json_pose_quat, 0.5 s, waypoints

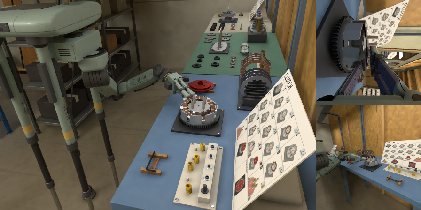R 636 48 93, 70 -70 -14, 10 -10 99, 8. Base. Camera 834 -919 605, -29 82 -49, 95 29 -8
{"arm": {"position": [0.636, 0.048, 0.093], "rotation": [0.606, 0.699, 0.288, 0.249], "gripper": 0.008}, "base": [0.000, 0.000, 0.000]}

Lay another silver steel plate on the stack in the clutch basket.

{"arm": {"position": [0.620, 0.063, 0.096], "rotation": [0.605, 0.697, 0.290, 0.252], "gripper": 0.009}}
